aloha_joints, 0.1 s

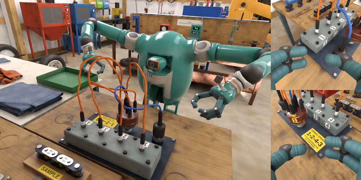R joints 81 106 -76 125 -53 23 -122, 458 -243 227, 53 63 -56, 76 -65 0, 28, tips 0 -23 129, 12 21 131, -12 22 131. L joints 64 91 -53 97 -49 39 -133, 561 303 232, 55 -62 -55, -75 -66 -1, 28, tips 0 23 129, 12 -22 130, -12 -22 131. Torso joints 478. Base. Camera 1149 331 576, -81 -38 -44, -45 89 4
[1.116, 1.587, -0.924, 1.697, -0.851, 0.685, -2.324, 0.22, 0.000, 0.023, 0.129, 0.012, -0.022, 0.130, -0.012, -0.022, 0.131, 1.406, 1.844, -1.328, 2.186, -0.922, 0.401, -2.124, 0.22, 0.000, -0.023, 0.129, 0.012, 0.021, 0.131, -0.012, 0.022, 0.131, 0.478, 0.000, 0.000, 0.000]

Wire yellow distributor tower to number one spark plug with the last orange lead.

done
